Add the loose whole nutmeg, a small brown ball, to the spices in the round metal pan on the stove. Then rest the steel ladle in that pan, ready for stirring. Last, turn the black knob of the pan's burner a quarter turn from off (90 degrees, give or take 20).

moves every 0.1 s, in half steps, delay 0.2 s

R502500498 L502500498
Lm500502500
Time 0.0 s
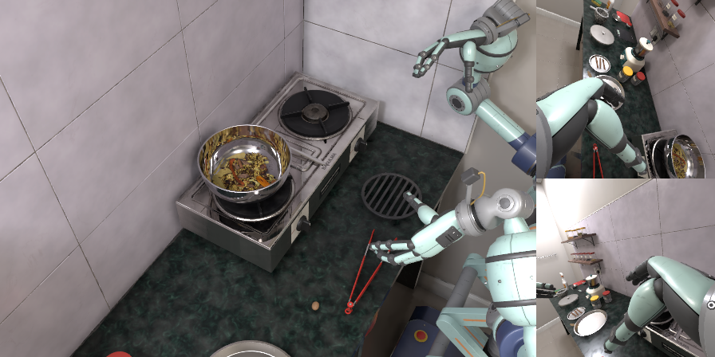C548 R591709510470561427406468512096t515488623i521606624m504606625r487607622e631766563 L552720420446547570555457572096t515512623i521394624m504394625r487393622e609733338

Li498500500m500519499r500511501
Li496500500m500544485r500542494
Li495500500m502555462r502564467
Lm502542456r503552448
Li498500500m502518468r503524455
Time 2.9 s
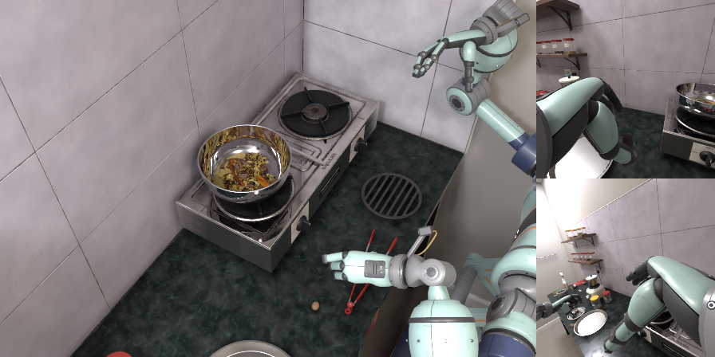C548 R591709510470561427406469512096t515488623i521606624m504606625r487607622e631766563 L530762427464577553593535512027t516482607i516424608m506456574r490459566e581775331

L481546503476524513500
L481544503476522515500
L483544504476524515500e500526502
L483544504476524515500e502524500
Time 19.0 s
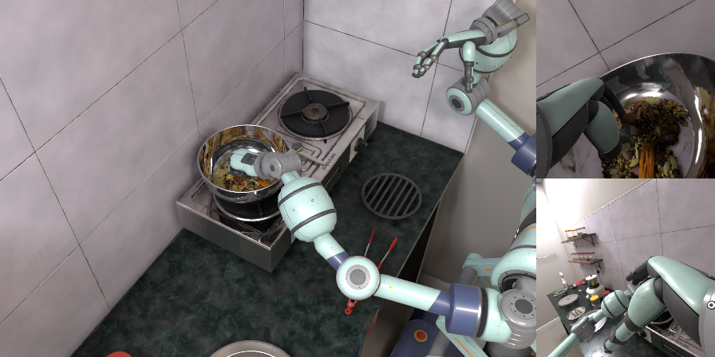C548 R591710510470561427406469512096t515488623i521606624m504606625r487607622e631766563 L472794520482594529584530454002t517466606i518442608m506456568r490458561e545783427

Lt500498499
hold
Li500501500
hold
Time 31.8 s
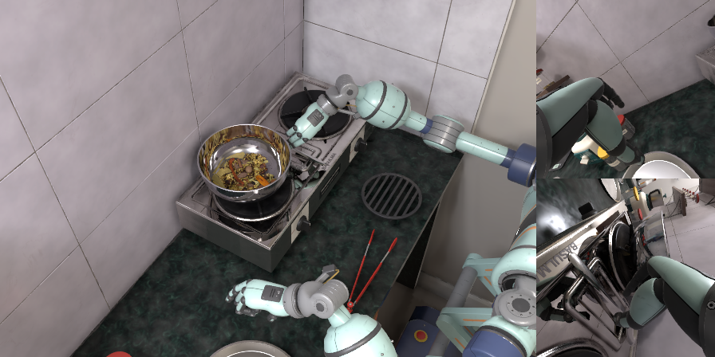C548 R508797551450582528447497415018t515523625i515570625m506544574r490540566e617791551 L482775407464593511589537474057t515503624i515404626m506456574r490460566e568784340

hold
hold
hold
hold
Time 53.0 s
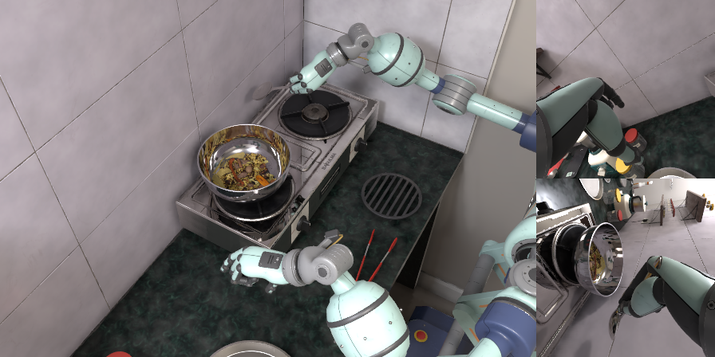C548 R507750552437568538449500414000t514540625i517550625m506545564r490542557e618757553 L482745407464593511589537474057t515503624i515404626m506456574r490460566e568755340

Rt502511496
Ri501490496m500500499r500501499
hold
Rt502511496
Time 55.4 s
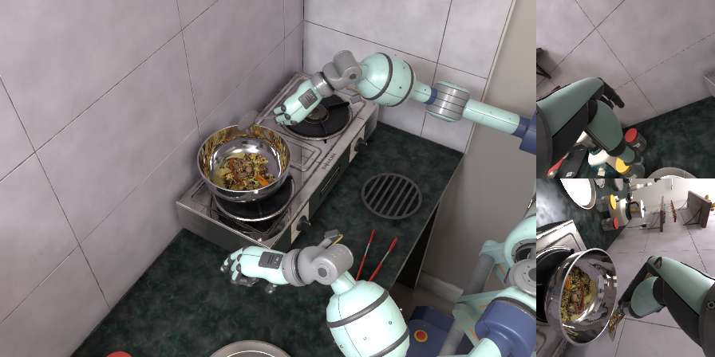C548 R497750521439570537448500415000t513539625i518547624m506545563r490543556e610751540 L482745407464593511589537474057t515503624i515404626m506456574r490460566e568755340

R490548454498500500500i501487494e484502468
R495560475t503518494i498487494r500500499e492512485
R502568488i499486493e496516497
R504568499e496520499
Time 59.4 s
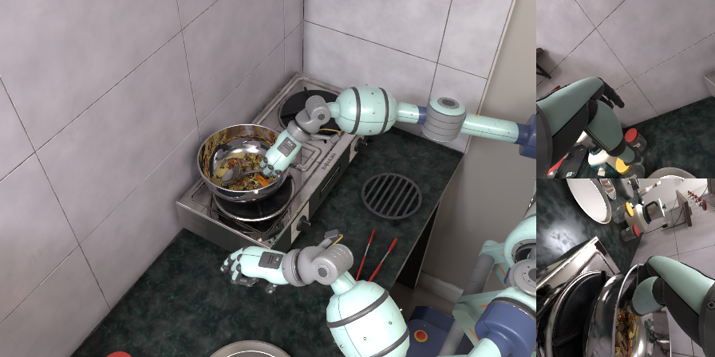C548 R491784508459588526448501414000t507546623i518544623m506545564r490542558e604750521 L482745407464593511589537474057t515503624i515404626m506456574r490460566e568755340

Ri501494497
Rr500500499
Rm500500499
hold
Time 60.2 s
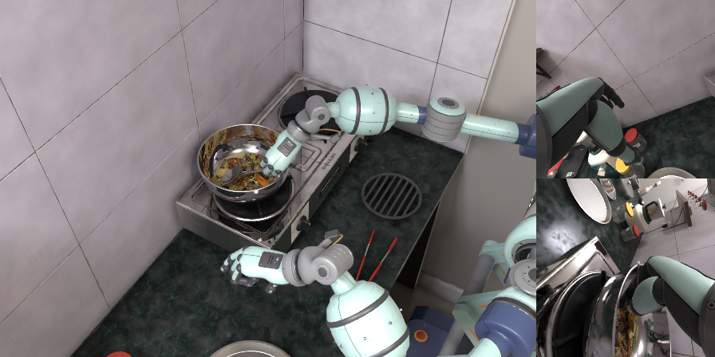C548 R491784508459588526448501414000t508547623i518544623m506545563r490543556e604750521 L482745407464593511589537474057t515503624i515404626m506456574r490460566e568755340

Rr500499501
Rt508505499i500496498
Rt508506498i501495498m500500499
Rt508507498i501494498r500501499
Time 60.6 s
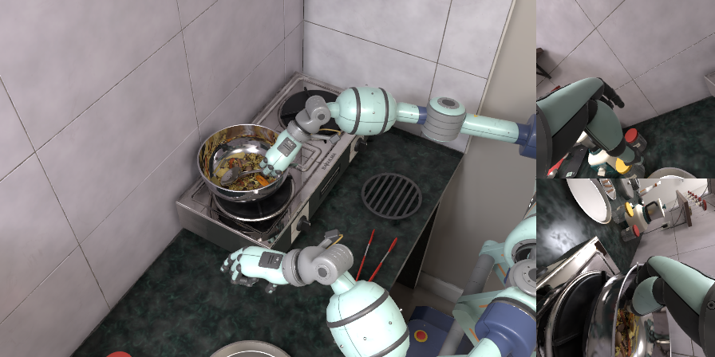C548 R491784508459588526448501414000t508546623i518544623m506544564r490542557e604750521 L482745407464593511589537474057t515503624i515404626m506456574r490460566e568755340

hold
hold
hold
Rm500501499r500500499
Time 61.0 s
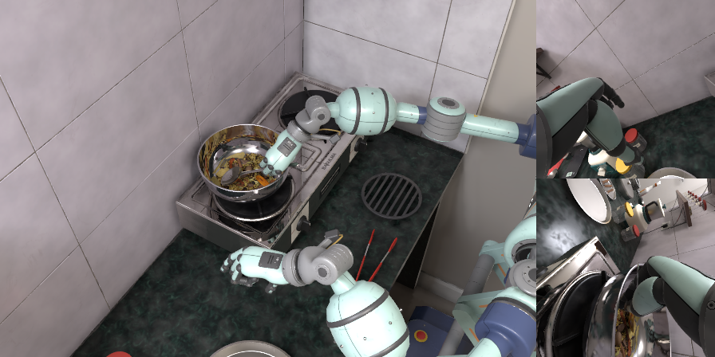C548 R491784508459588526448501414000t508547622i518543623m506545563r490543557e604750521 L482745407464593511589537474057t515503624i515404626m506456574r490460566e568755340

hold
hold
Rt508504499i500498499
Rm500499501r500500501
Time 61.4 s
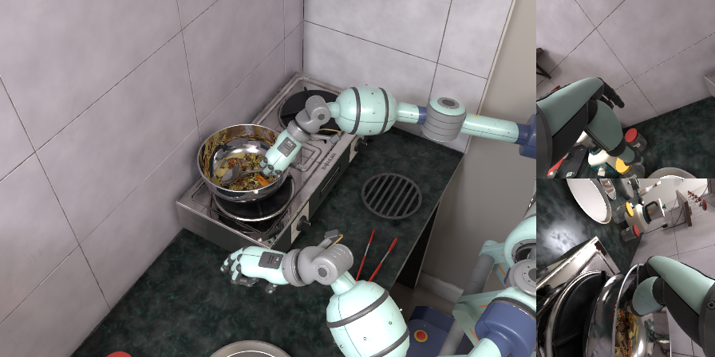C548 R491784508459588526448501414000t508547622i518543623m506545563r490543556e604750521 L482745407464593511589537474057t515503624i515404626m506456574r490460566e568755340

Rm500499502
Rr500499502
hold
Rt508507499i500497499
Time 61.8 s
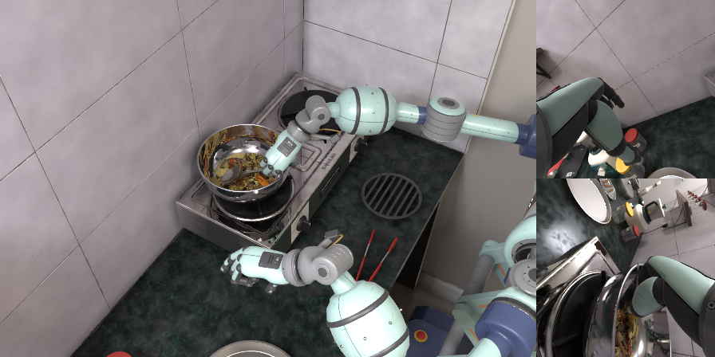C548 R491784508459588526448501414000t508546622i518543623m506545564r490543556e604750521 L482745407464593511589537474057t515503624i515404626m506456574r490460566e568755340

Rt508508498i500496498m500500499r500500499
Ri501496498r500501499
Ri501495498
Rr500501499
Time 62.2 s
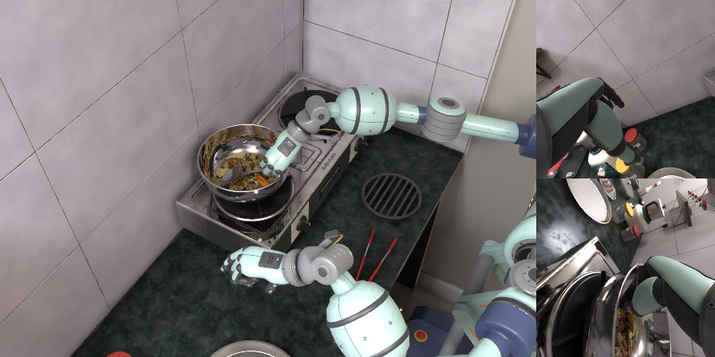C548 R491784508459588526448501414000t507546622i518543623m506545564r490542557e604750521 L482745407464593511589537474057t515503624i515404626m506456574r490460566e568755340

hold
hold
hold
hold
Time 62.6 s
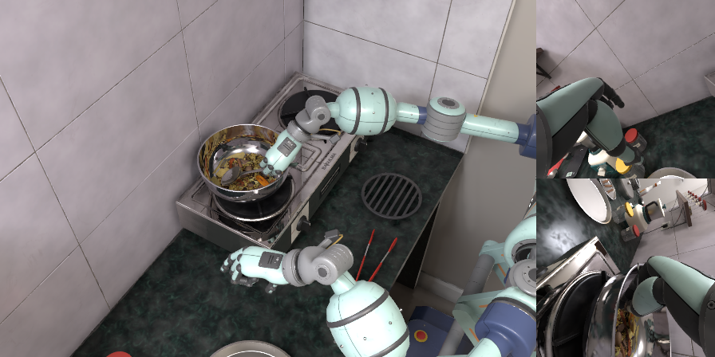C548 R491784508459588526448501414000t508547622i518543623m506545563r490543556e604750521 L482745407464593511589537474057t515503624i515404626m506456574r490460566e568755340

hold
hold
hold
hold
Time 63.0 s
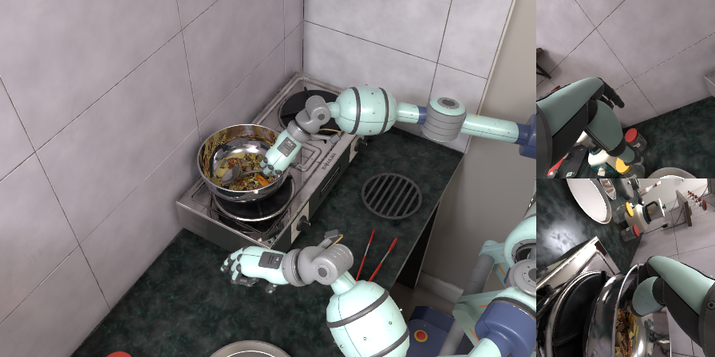C548 R491784508459588526448501414000t508547622i518543623m506545563r490543556e604750521 L482745407464593511589537474057t515503624i515404626m506456574r490460566e568755340

hold
hold
hold
hold
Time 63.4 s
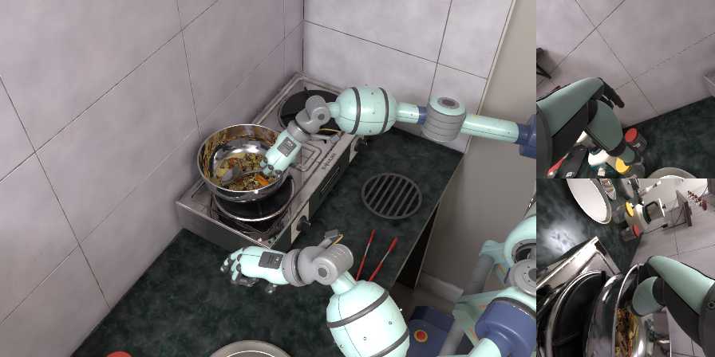C548 R491784508459588526448501414000t508547622i518543623m506545563r490543556e604750521 L482745407464593511589537474057t515503624i515404626m506456574r490460566e568755340

hold
hold
hold
hold
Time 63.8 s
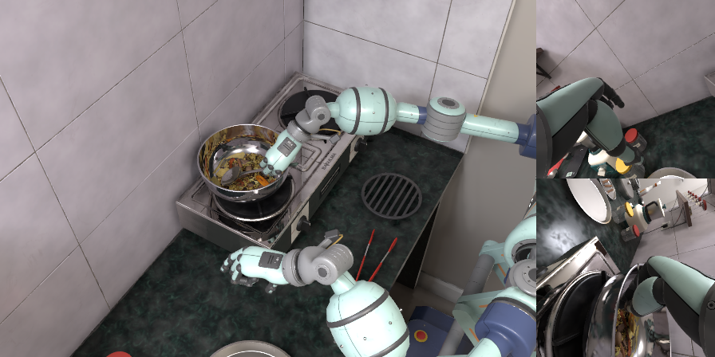C548 R491784508459588526448501414000t508547622i518543623m506545563r490543556e604750521 L482745407464593511589537474057t515503624i515404626m506456574r490460566e568755340

hold
hold
hold
hold
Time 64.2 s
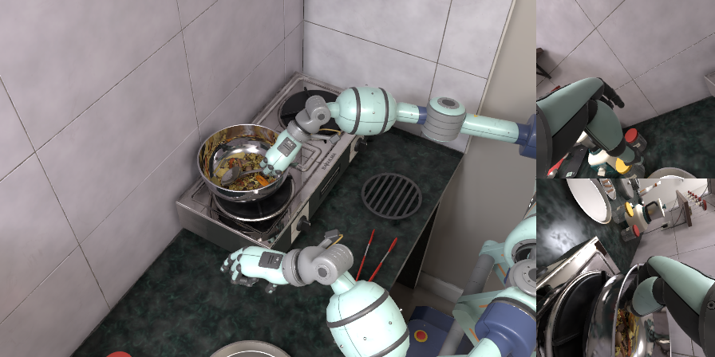C548 R491784508459588526448501414000t508547622i518543623m506545563r490543556e604750521 L482745407464593511589537474057t515503624i515404626m506456574r490460566e568755340

hold
hold
hold
hold
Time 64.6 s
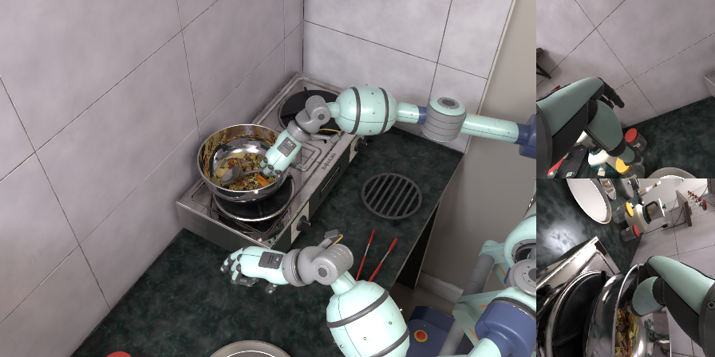C548 R491784508459588526448501414000t508547622i518543623m506545563r490543556e604750521 L482745407464593511589537474057t515503624i515404626m506456574r490460566e568755340

Rt509507498
hold
R521500497
R521502497
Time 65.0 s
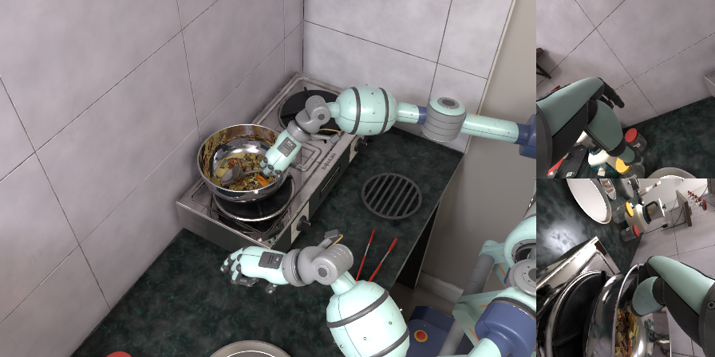C548 R491784508459588526448501414000t508547622i518543623m506545563r490543556e604750521 L482745407464593511589537474057t515503624i515404626m506456574r490460566e568755340

R520504499
R518504499t507506499i501496498
Rt503502500i500498500
Rt500499500i500501500
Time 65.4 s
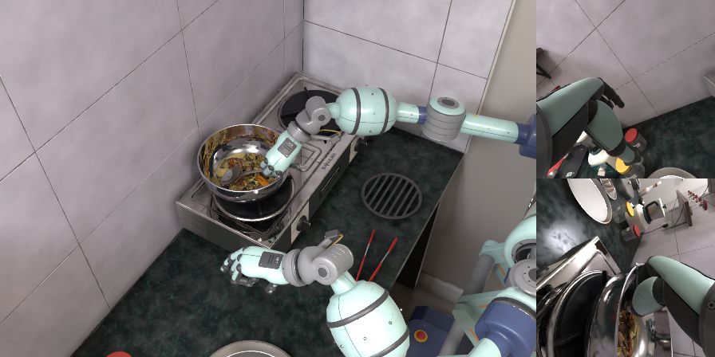C548 R491785508459588526448501414000t508547622i518543623m506545563r490543556e604750522 L482745407464593511589537473057t515503624i515404626m506456574r490460566e568755340

hold
Rt501499500i500502501
R521500497t501498500
Rt501497500i499503501
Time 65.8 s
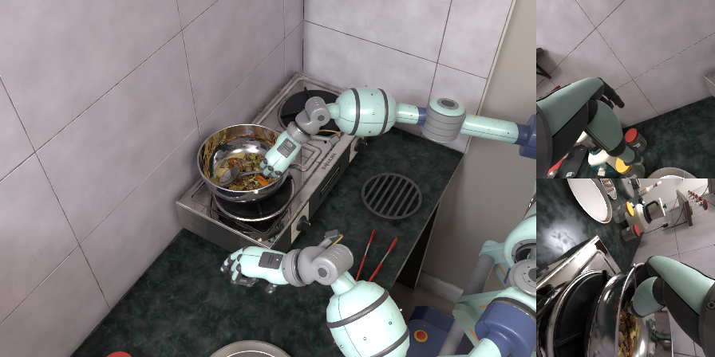C548 R491785508459588526448501414000t506546622i519543623m506545563r490543556e604750521 L482745407464593511589537474057t515503624i515404626m506456574r490460566e568755340

Rt504491501i499510502m500499503r500499502
R521498497t506487502i498516502m500500506r500499505
Rt507484502i497519502m500499507r500499505
Rt505485502i497516501m500500506r500499505
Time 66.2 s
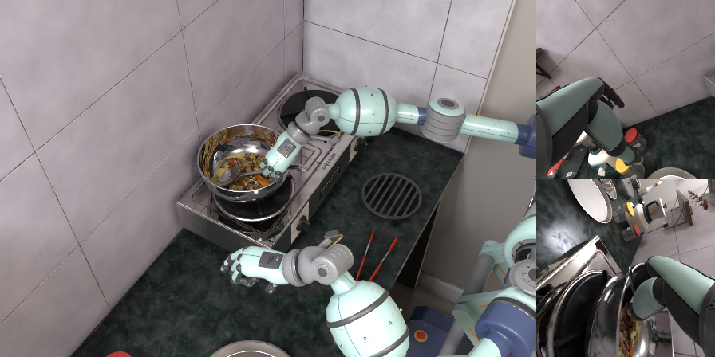C548 R491785508459588526448501414000t507542622i518547623m506544565r490543557e604750522 L482745407464593511589537474057t515503624i515404626m506456574r490460566e568755340

Rt503490501i498510501m500500502r500499505
Rt502495500m500500502r500498504
Rt501500500m500500502r500499503
Ri500501500
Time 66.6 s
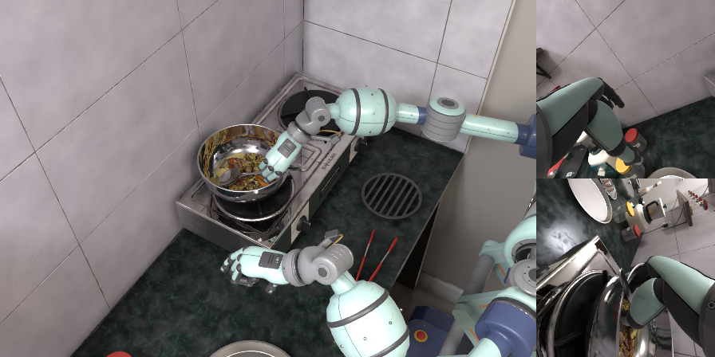C548 R491785508459588526448501414015t514525624i515566625m506544571r490541564e604750522 L482745407464593511589537474057t515503624i515404626m506456574r490460566e568755340

Rm500500502
R519496497
R519480497499500504500
R521462495501502506500
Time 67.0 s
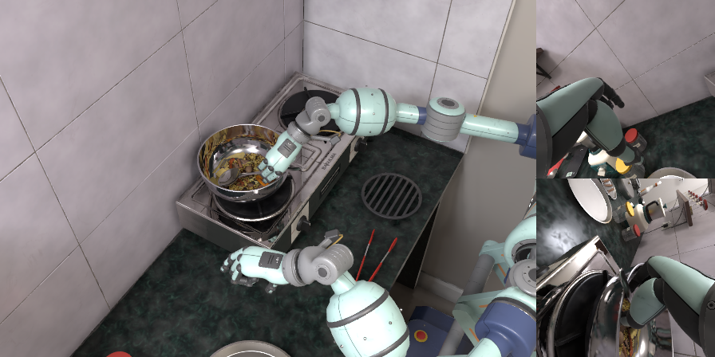C548 R491785508459588526448501414015t515526624i515567626m506544574r490540566e604750522 L482745407464593511589537474057t515503624i515404626m506456574r490460566e568755340

R523444493503502506500
R526434489505500509500e507466507
R532436484507500511500
R539444481507500511500
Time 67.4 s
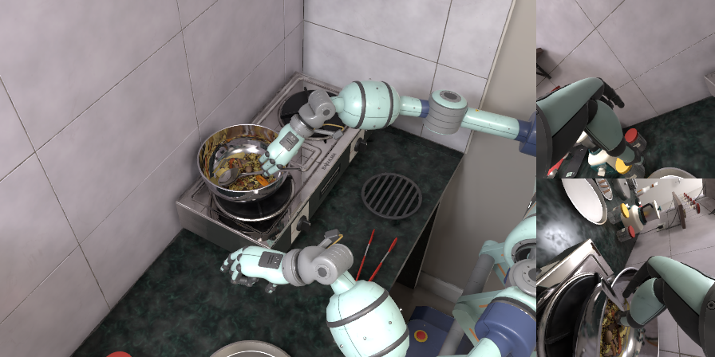C548 R492776507456586527448500415015t515526624i515568626m506544574r490541566e605747525 L482745407464593511589537473057t515503624i515404626m506456574r490460566e568755340

R544456476507500511500
R542464476507500511500
R535474479505500509500
R522488487
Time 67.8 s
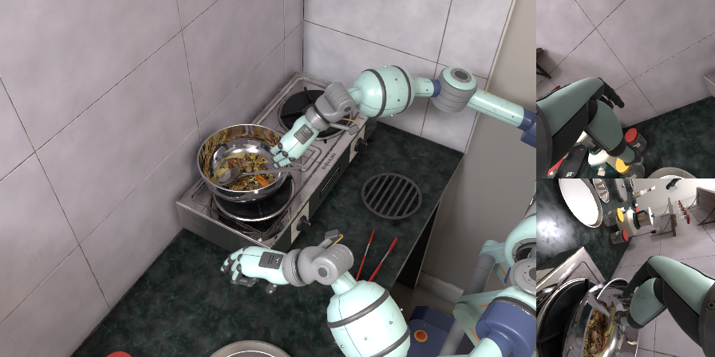C548 R499765503449580532448500415015t515526624i515568626m506544574r490541566e611739537 L482745407464593511589537473057t515503624i515404626m506456574r490460566e568754340

hold
R504500499500500500500
hold
hold
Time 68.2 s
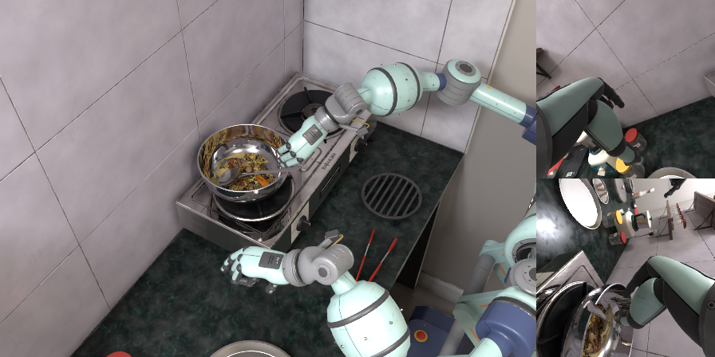C548 R502763501447578533447500415015t515526624i515568626m506544574r490541566e614736541 L482745407464593511589537474057t515503624i515404626m506456574r490460566e568754340

hold
hold
hold
hold
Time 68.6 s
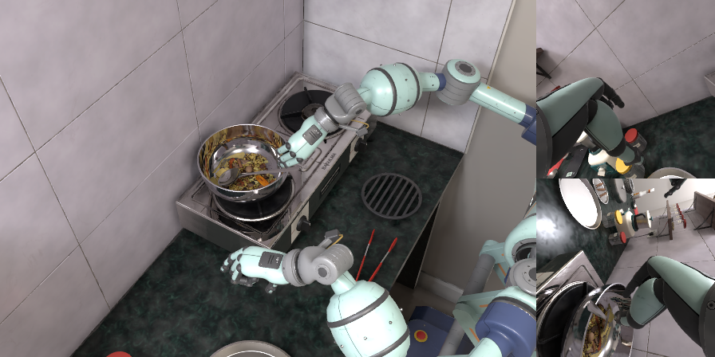C548 R502763501447578533447500415015t515526624i515568626m506544574r490541566e614736541 L482745407464593511589537473057t515503624i515404626m506456574r490460566e568754340

hold
hold
hold
hold
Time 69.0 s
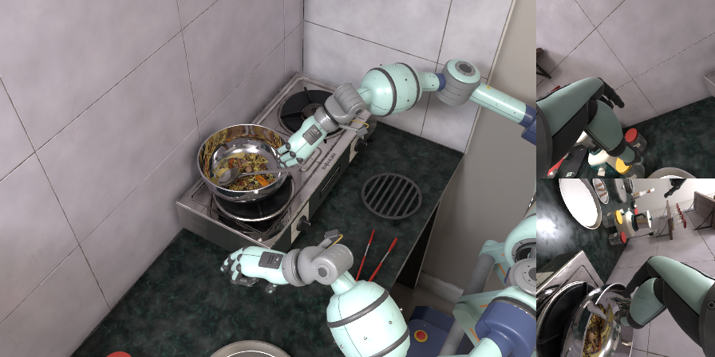C548 R502763501447578533447500415015t515526624i515568626m506544574r490541566e614736541 L482745407464593511589537473057t515503624i515404626m506456574r490460566e568754340

hold
hold
hold
hold
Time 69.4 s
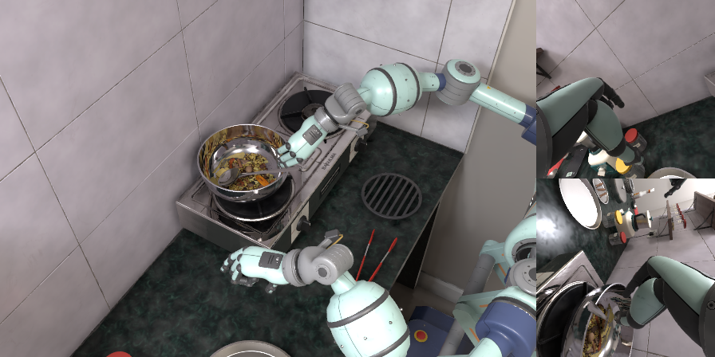C548 R502763501447578533447500415015t515526624i515568626m506544574r490541566e614736541 L482745407464593511589537473057t515503624i515404626m506456574r490460566e568754340

hold
hold
hold
hold
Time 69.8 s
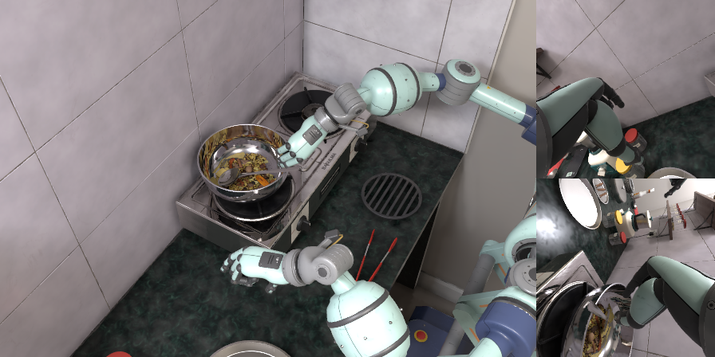C548 R502763501447578533447500415015t515526624i515568626m506544574r490541566e614736541 L482745407464593511589537474057t515503624i515404626m506456574r490460566e568754340

hold
hold
hold
hold
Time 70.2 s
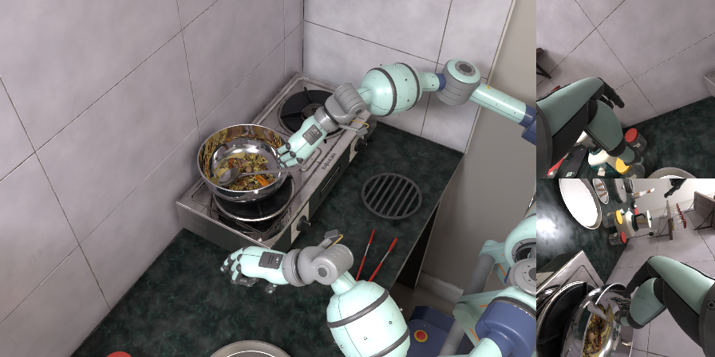C548 R502763501447578533447500415015t515526624i515568626m506544574r490541566e614736541 L482745407464593511589537474057t515503624i515404626m506456574r490460566e568754340

hold
hold
hold
hold
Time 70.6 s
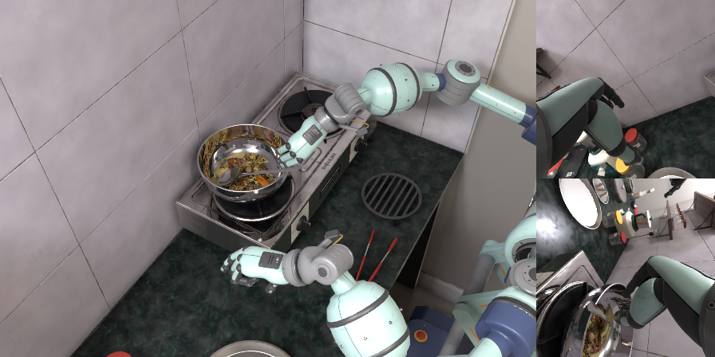C548 R502763501447578533447500415015t515526624i515568626m506544574r490541566e614736541 L482745407464593511589537474057t515503624i515404626m506456574r490460566e568754340

hold
hold
hold
hold
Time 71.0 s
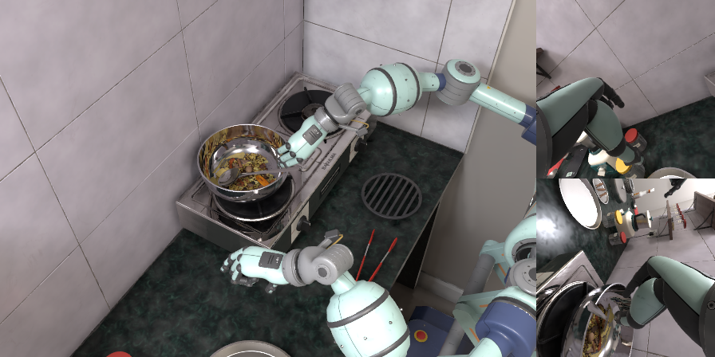C548 R502763501447578533447500415015t515526624i515568626m506544574r490541566e614736541 L482745407464593511589537474057t515503624i515404626m506456574r490460566e568754340

hold
hold
hold
hold
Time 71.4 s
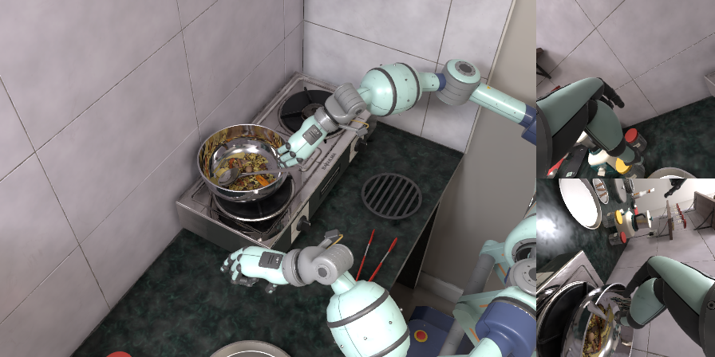C548 R502763501447578533447500415015t515526624i515568626m506544574r490541566e614736541 L482745407464593511589537474057t515503624i515404626m506456574r490460566e568754340

hold
hold
hold
hold
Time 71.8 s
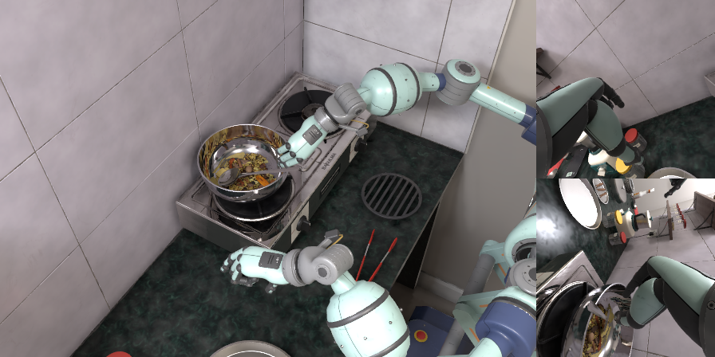C548 R502763501447578533447500415015t515526624i515568626m506544574r490541566e614736541 L482745407464593511589537474057t515503624i515404626m506456574r490460566e568754340

hold
hold
hold
hold
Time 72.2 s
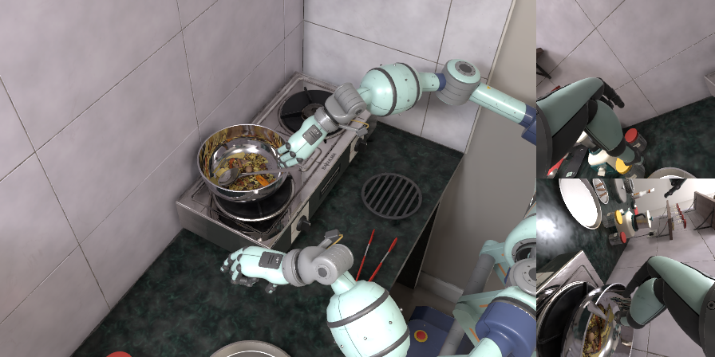C548 R502763501447578533447500415015t515526624i515568626m506544574r490541566e614736541 L482745407464593511589537474057t515503624i515404626m506456574r490460566e568754340

hold
hold
hold
hold
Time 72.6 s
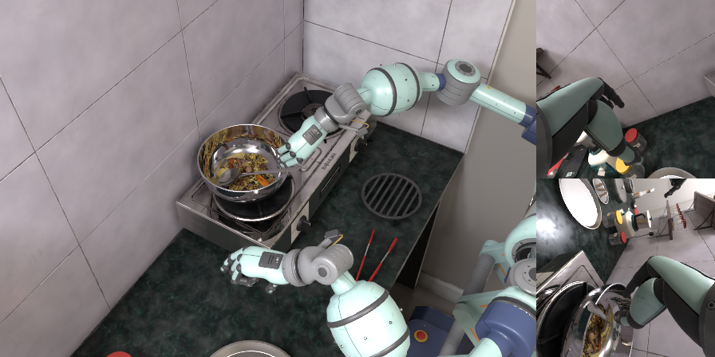C548 R502763501447578533447500415015t515526624i515568626m506544574r490541566e614736541 L482745407464593511589537474057t515503624i515404626m506456574r490460566e568754340

hold
hold
hold
hold
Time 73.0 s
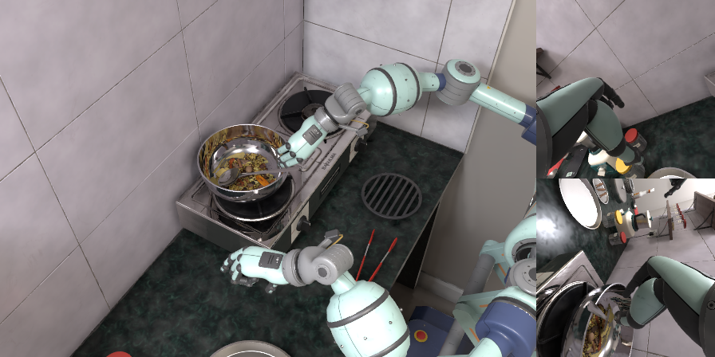C548 R502763501447578533447500415015t515526624i515568626m506544574r490541566e614736541 L482745407464593511589537474057t515503624i515404626m506456574r490460566e568754340

hold
hold
hold
hold
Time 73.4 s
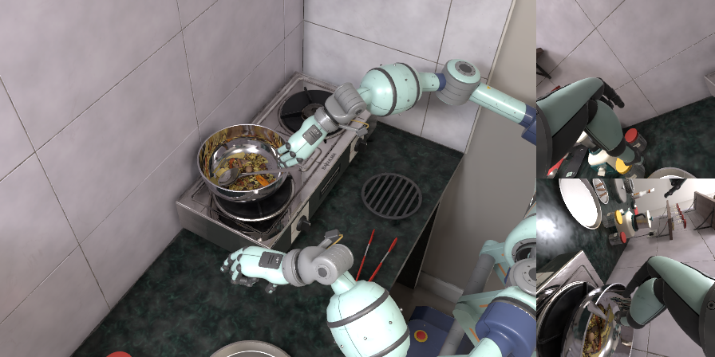C548 R502763501447578533447500415015t515526624i515568626m506544574r490541566e614736541 L482745407464593511589537474057t515503624i515404626m506456574r490460566e568754340

hold
hold
hold
hold
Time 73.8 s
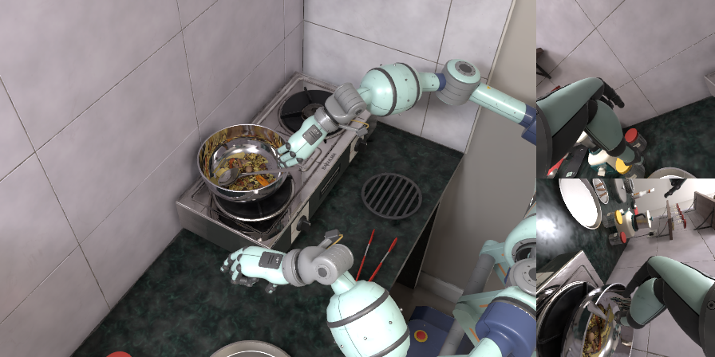C548 R502763501447578533447500415015t515526624i515568626m506544574r490541566e614736541 L482745407464593511589537474057t515503624i515404626m506456574r490460566e568754340

hold
hold
hold
hold
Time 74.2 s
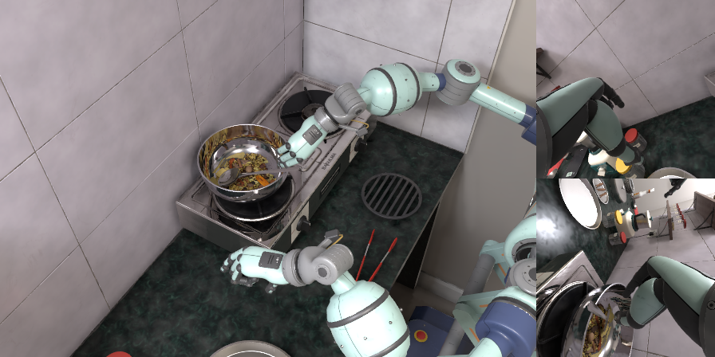C548 R502763501447578533447500415015t515526624i515568626m506544574r490541566e614736541 L482745407464593511589537474057t515503624i515404626m506456574r490460566e568754340

hold
Rt500497501i500505501m500500503
Rt500486502i500517502m499503520
Rt500473501i502527501m498524542
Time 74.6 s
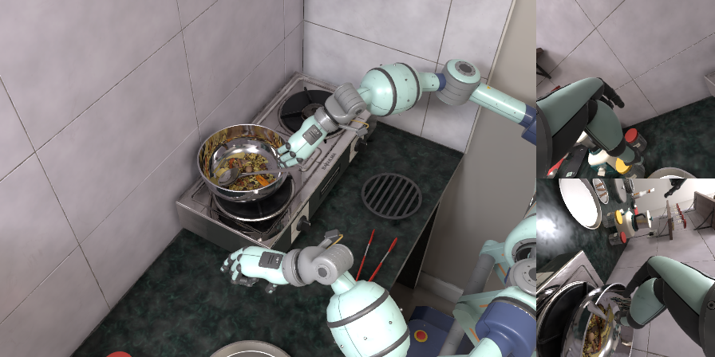C548 R502763501447578533447500415015t515526624i515568626m506544574r490541566e614736541 L482745407464593511589537474057t515503624i515404626m506456574r490460566e568754340

Rt500467498i506529498m498551545
Rt501475496i506522496m501558529
Rt501486497i506512497m502535510
Ri504505499m502519501
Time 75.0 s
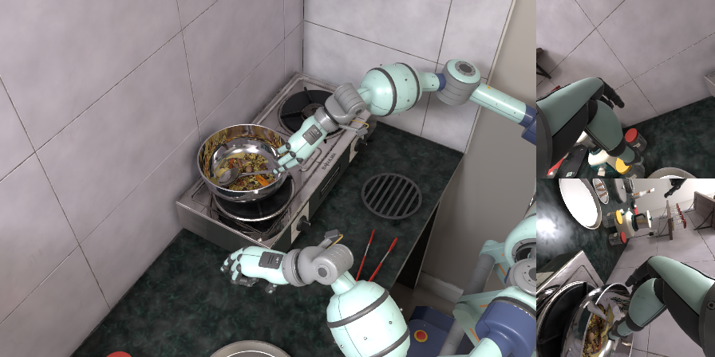C548 R502763501447578533447500415076t515496625i519598626m504577622r490541566e614736541 L482745407464593511589537473057t515503624i515404626m506456574r490460566e568754340

Rt500498500
hold
hold
hold
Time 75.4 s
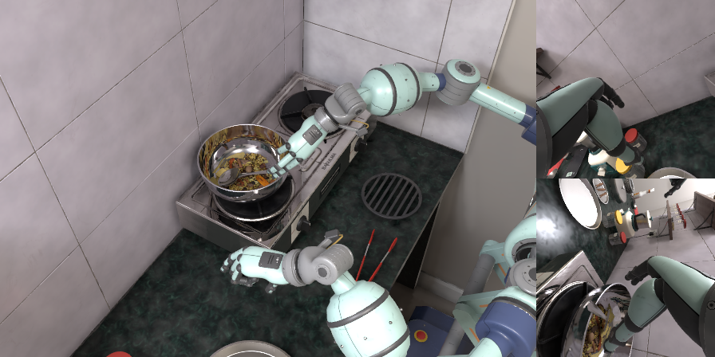C548 R502763501447578533447500415096t515487623i524605625m506606626r490541566e614736541 L482745407464593511589537474057t515503624i515404626m506456574r490460566e568754340

hold
R529498484503500506500t500503501i500499500m500499499
R553500467507500511500t500506502i500495501m500495500
R571504455510500516500t500509501i500493500m500492499
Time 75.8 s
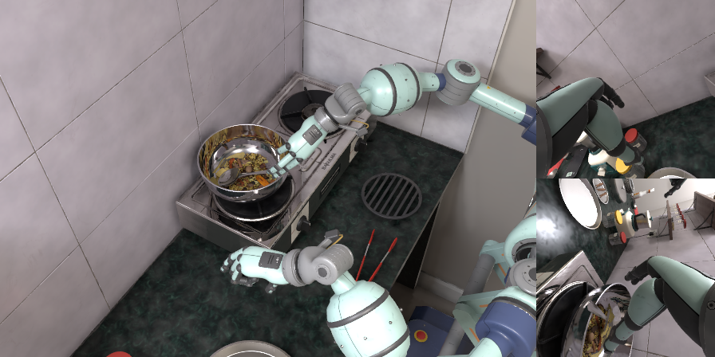C548 R503763501446577533447500415096t515488623i524604625m506606626r490541566e614736541 L482745407464593511589537474057t515503624i515404626m506456574r490460566e568754340

R580512448511500520500t500511500i500493499m500490500
R582530449515500522500t500511500i500495499m500490500
R573554454517500523500t499510499i500494499m500489500
R553576465515500524500t499510500i500492500m500489500
